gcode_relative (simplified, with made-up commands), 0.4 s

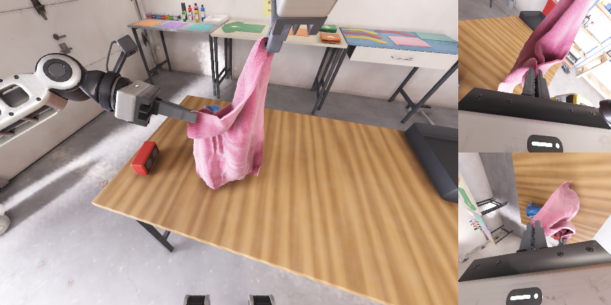R 413 -67 440, 59 0 -81, -81 0 -59, 4. L 414 80 303, 5 -92 -39, -94 -17 29, 3. Base. Head 0 48. Camera 119 0 517, 67 0 -74, 0 -100 0

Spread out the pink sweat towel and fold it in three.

T1 G91 G1 X10.1 Y-4.6 Z41.2 A-0.1 B-4.1 C-0.1 S0.9
T2 G91 G1 X9.1 Y-25.5 Z4.1 A-4.2 B-6.2 C-2.8 S1.2
